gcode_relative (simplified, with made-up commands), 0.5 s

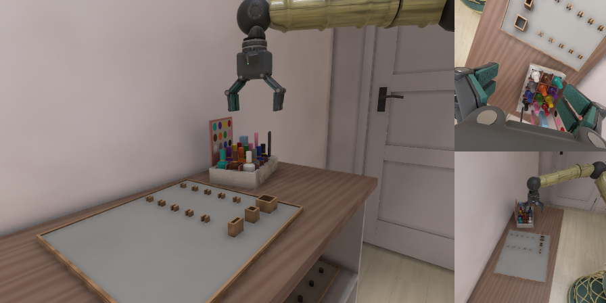R 662 -517 223, 0 0 -100, 100 0 0, 112. Camera 433 110 256, 44 -87 -21, -90 -44 -3

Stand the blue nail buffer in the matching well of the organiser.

M2
